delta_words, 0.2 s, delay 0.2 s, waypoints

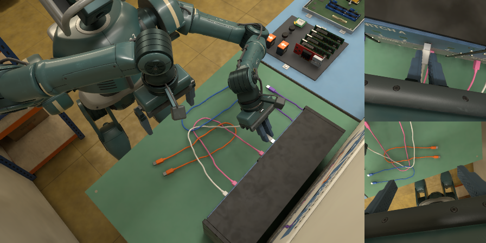R -80 577 343, 0 100 0, -79 0 -61, 110. L 188 812 393, 39 83 -39, -70 0 -71, 13. Base. Camera 1807, -8 87 49, 100 9 0

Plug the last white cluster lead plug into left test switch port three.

R right 0 L right 5 near 6 tipaway 0 close 13 B500500500
